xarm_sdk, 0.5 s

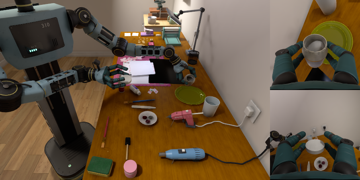R 449 207 290, 82 58 3, 57 -79 -21, 47, tips 19 -32 131, 19 31 131, -19 33 131, -19 -33 131. L 554 653 116, 61 27 -74, -24 -83 -50, 53, tips 19 34 130, 19 -35 131, -19 -37 131, -19 36 131. Camera 949 -197 711, -57 54 -61, 69 72 -1
right.set_servo_cartesian([449.3, 207.5, 290.5, -81.5, -77.9, -62.9])
right.set_gripper_position(354)
right.move_thumb(18.6, -31.5, 131.1)
right.move_index(18.6, 31.2, 130.8)
right.move_middle(-18.6, 32.6, 131.1)
right.move_ring(-18.6, -32.6, 131.1)
left.set_servo_cartesian([554.5, 653.3, 115.8, -146.0, -26.3, -33.0])
left.set_gripper_position(403)
left.move_thumb(18.8, 34.1, 130.3)
left.move_index(18.6, -35.0, 131.0)
left.move_middle(-18.6, -36.7, 131.0)
left.move_ring(-18.6, 36.3, 131.0)

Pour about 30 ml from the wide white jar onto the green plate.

right.set_servo_cartesian([448.5, 205.4, 291.3, 32.3, -84.6, -177.9])
right.set_gripper_position(359)
right.move_thumb(18.6, -31.9, 131.3)
right.move_index(18.6, 31.6, 130.9)
right.move_middle(-18.6, 2.6, 122.1)
right.move_ring(-18.6, -1.6, 121.1)
left.set_servo_cartesian([574.2, 670.3, 111.9, -140.3, -15.2, -34.4])
left.set_gripper_position(287)
left.move_thumb(18.1, 18.0, 127.3)
left.move_index(18.6, -9.0, 125.0)
left.move_middle(-18.6, -8.7, 124.0)
left.move_ring(-18.6, 7.3, 124.0)
